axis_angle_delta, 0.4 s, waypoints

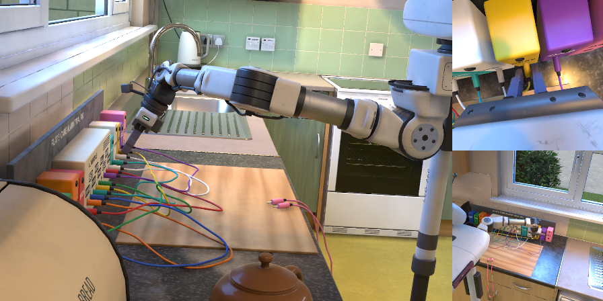R 889 -289 61, 48 -1 -88, -1 -100 0, 19. Base. Camera 705 1407 456, -4 -97 -22, -100 3 7

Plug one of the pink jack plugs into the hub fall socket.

position: -0.6 0.0 0.7; rotation: 0.38 0.70 0.61 0.3
base: 0.0 0.0 0.0
